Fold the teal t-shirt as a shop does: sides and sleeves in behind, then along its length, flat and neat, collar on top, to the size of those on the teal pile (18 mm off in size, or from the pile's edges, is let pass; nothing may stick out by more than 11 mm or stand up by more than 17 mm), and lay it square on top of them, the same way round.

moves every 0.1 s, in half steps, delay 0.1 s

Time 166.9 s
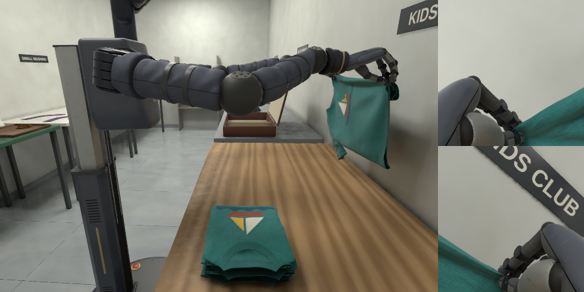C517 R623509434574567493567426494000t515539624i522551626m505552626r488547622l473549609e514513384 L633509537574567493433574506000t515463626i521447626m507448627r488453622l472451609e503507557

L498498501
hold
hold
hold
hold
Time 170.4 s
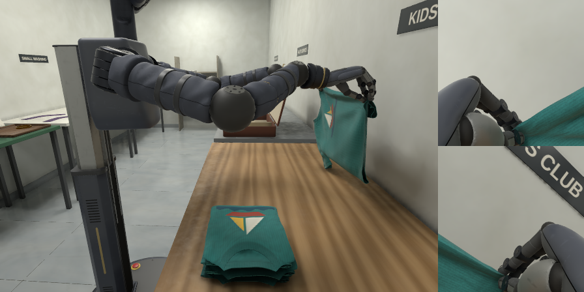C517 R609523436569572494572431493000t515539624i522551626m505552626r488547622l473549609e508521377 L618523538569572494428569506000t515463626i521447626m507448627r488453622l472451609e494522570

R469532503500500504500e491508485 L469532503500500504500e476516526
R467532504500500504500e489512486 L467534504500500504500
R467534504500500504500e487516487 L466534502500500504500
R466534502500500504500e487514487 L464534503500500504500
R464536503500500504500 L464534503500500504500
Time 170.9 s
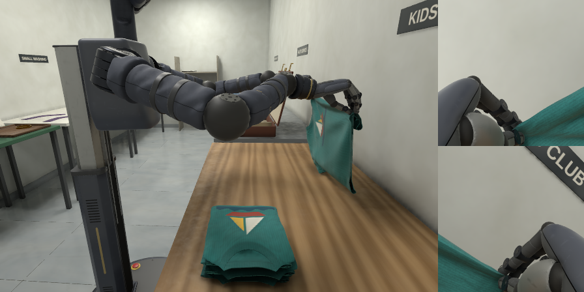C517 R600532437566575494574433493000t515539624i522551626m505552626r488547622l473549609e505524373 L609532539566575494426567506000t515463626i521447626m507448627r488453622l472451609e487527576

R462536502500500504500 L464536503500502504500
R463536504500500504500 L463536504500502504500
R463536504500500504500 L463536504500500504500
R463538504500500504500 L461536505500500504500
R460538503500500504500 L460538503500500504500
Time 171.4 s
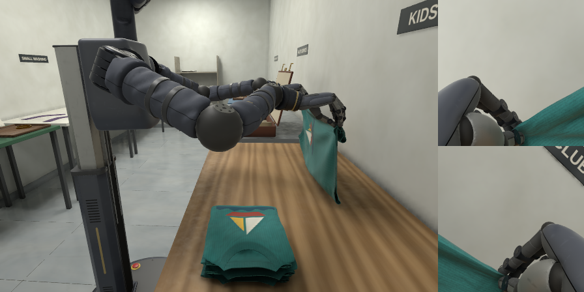C517 R590542437563577494577436493000t515539624i522551626m505552626r488547622l473549609e501529371 L599542540563577494423564507000t515463626i521447626m507448627r488453622l472451609e479533582

R460538503500500507500 L460538503501500506500
R460536503e488510491 L459538502501500506500
R460538503500500504500e488510491 L460538503500500504500
R457540503500500504500e485514490 L460542503500500504500
R458542504501500506500 L460542503499500505500
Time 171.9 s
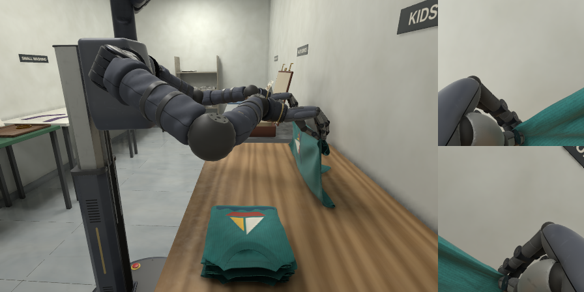C517 R580552438560580495579440493000t515539624i522551626m505552626r488547622l473549609e498532369 L589552541560580495421560507000t515463626i521448626m507448627r488453622l472451609e473537585

R460542503 L460540503500500504500
R460542503500500504500 L458542504500500504500
R460542503499500505500 L460542503500500504500
R460542503500500504500 L460542503500500504500
R460542503500500504500 L460542503500500504500
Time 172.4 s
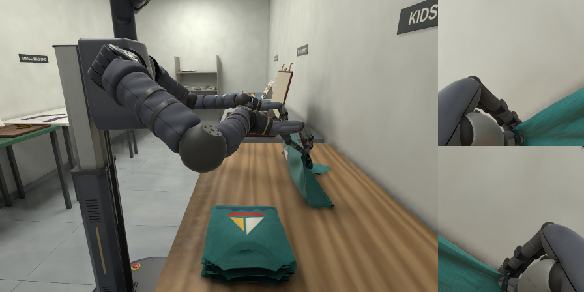C517 R569563439557582495582443493000t515539624i522551626m505552626r488547622l473549609e494538367 L578563542557582495418557507000t515463626i521448626m507448627r488453622l472451609e463541589

R460542503500500504500e486514497 L460544503500500504500
R460542503500500504500e487514498 L460542503500500504500
R460542503500500504500e487516498 L460542503500500504500
R460544503e486518499 L461542505500500504500
R460540503500500504500 L460540503500500504500
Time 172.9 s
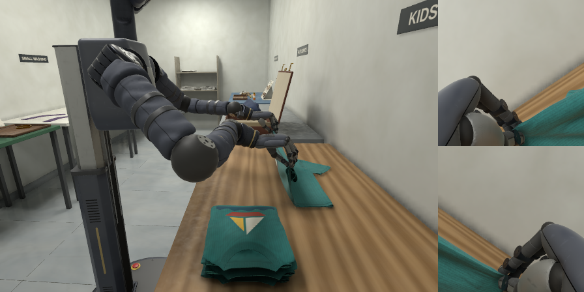C517 R558575440553584495584446492000t515539624i522551626m505552626r488547622l473549609e490542366 L567575543554584495416554507000t515463626i521448626m507448627r488453622l472451609e454545591

R458540504500500504500 L460540503500500504500
R460538503500500504500 L460540503500500504500e470502509
R462538502500500504500 L460538503500500504500
R460538503 L460536503500500504500
R461536505499500503500 L463534504500500504500
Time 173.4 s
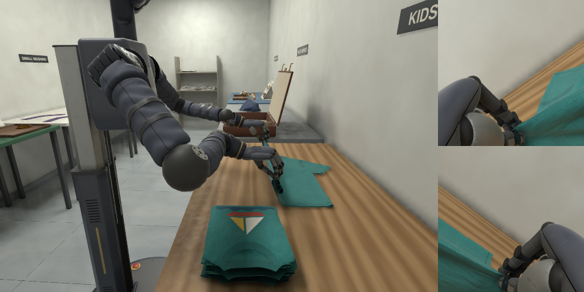C517 R547585441550586496586450492000t515539624i522551626m505551626r488547622l473549609e485547366 L557585544550586495414550508000t515463626i521448626m507448627r488453622l472451609e446547593

R463532504500500504500 L463534504
R462532502500500504500 L463534504499500503500
R462534502500500504500e488512503 L462534502500500504500
R463532504e490512503 L462532502
R463532504499500503500 L463532504500500504500
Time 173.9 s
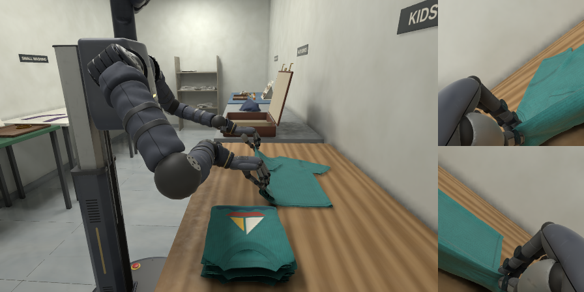C517 R536595442547588496588453492000t515539624i522551626m505551626r488547622l473549609e480552367 L545595545547588496412548508000t515463626i521448626m507448627r488453622l472451609e436549593

R463528504499500503500 L463528504
R464524503500500504500 L463524504
R464520503 L464520503501500502500
R464516503 L464516503500500504500
R464514503499500503500 L465514505
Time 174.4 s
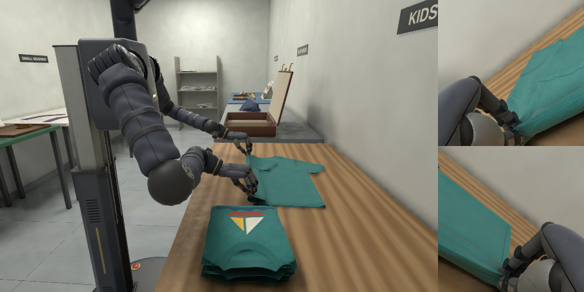C517 R526602443545589496589454492000t515539624i522551626m505551626r488547622l473549609e476557367 L535601546545589496411545508000t515463626i521448626m507448627r488453622l472451609e428549594

R466512502e492506502 L467512504
R467508504501500502500 L466510502501500502500
R467506504501500502500 L467508504502500503500
R469506503500500504500 L469506503
R471506502 L471504502499500503500e485484509
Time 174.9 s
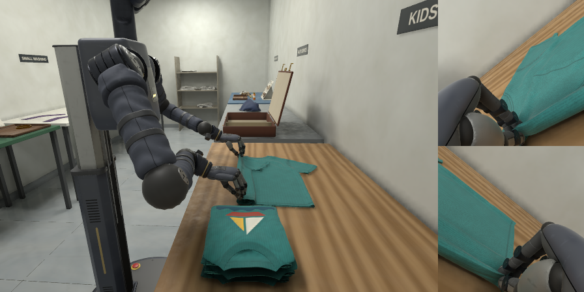C517 R517604444543590496590457492000t515539624i522551626m505551626r488547622l473549609e473559368 L527604547543590496410543508000t515463626i521448626m507448627r488453622l472451609e421547595

R473504502 L473504502
R476502503 L478502502
R487500501 L487500501
hold
hold
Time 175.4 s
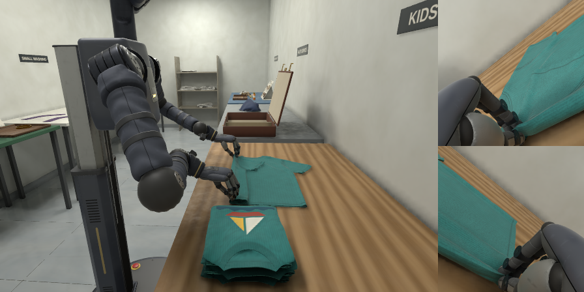C517 R512604445543590496590457492000t515539624i522551626m505551626r488547622l473549609e471560368 L522604547543590496410543508000t515463626i521448626m507448627r488453622l472451609e419544597

hold
hold
Rt505536481i497477489m500489494 Li498522489
Rt503525488i498487494m500496496r499506501l498506501 Lt504470486i499513494m498508495r499494500l499495501
Rt501503497i499504499m499509499r499514501l498512501 Lt501494496i500496498m498493498r499487500l498487501
Rt500486500i500515500m500518500r500517500l499519501 Lt500512499i500485500m498484499r499479500l499479500
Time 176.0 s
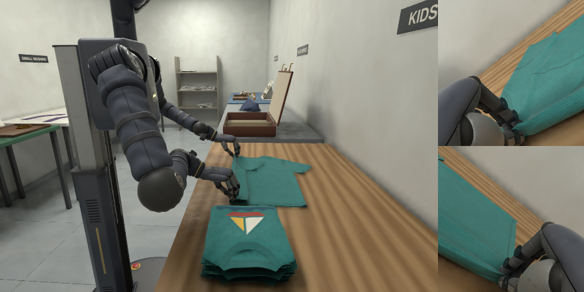C517 R513605445542590496590457492000t515540623i521554626m504554625r487553622l471554610e471560368 L522604547542590496410543508001t515461625i521445626m505446626r487447622l471445610e419544597

Rt500482501i500517499m500517501r500517499l501516499 Lt500516499i500483500m499485499r500484500l501483500
Rt500483501i500516499l501508499 Lt500517500i500486499m499487499r501489500l501490499
Rt500493501i500507500m500503500r500506500l501506499 Lt500507500i500495499m500495499l501496499
Rt500499500i500501500 Lm500498500
Lt500499501i500501501
